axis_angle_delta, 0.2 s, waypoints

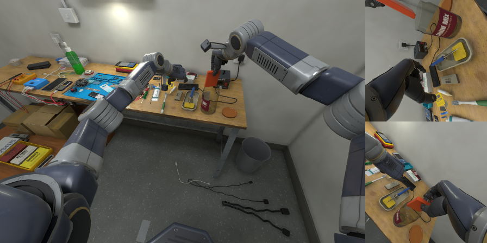R 717 12 246, 19 8 -98, 92 33 20, 0, tips 16 37 124, 17 59 125, 7 45 63, -10 43 56, -22 42 51. L 794 201 123, 54 25 -80, -43 90 -1, 48, tips 15 -3 125, 15 -90 125, 6 -44 74, -10 -40 66, -22 -39 60. Camera 114 18 547, 67 15 -73, 22 -98 0

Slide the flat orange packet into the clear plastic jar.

right position: 0.5 -0.4 -0.1; rotation: -0.48 0.65 -0.59 2.5; thumb: 0.2 1.6 -0.6; index: 0.2 -1.5 -0.6; middle: 0.0 0.0 0.0; ring: 0.0 0.0 0.0; little: 0.1 0.0 0.0
left position: 0.8 0.3 -0.8; rotation: 0.56 -0.76 -0.33 3.7; gripper: 4.8; thumb: 0.0 0.0 0.0; index: 0.0 -0.1 0.0; middle: 0.0 0.0 0.0; ring: 0.0 0.0 0.0; little: 0.0 0.0 0.0
